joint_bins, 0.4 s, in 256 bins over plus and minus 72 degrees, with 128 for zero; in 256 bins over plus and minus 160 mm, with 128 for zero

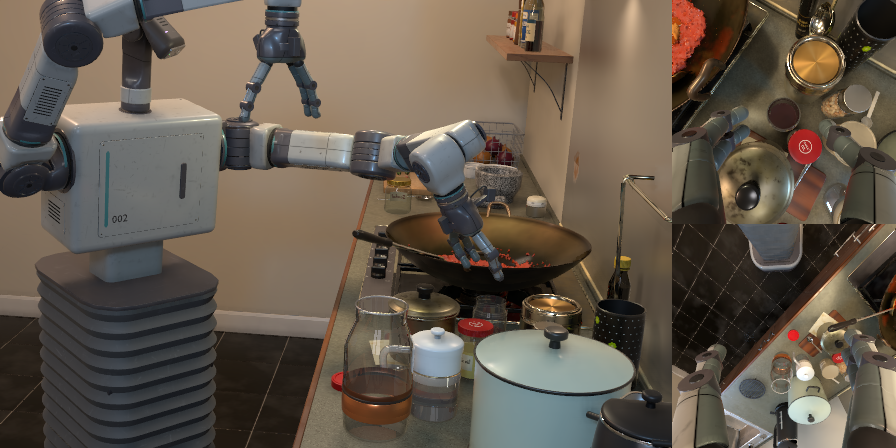R joints 151 0 -105 65 145 -103 -27, 488 54 470, 0 0 -100, 0 100 0, 126, tips 0 -75 146, 12 74 147, -12 74 147. L joints 96 31 -71 54 -133 106 -3, 724 362 193, 14 48 -87, 96 -28 0, 78, tips 0 48 146, 12 -47 147, -12 -47 147. Torso joints 266. Camera 1790 -896 701, -74 62 -26, 63 77 4

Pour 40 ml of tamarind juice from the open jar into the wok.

128 128 128 128 128 128 128 255 128 128 128 128 128 128 128 128 128 120 130 126 128 127 119 131 157 128 128 128 128 128 128 128 128 128 128
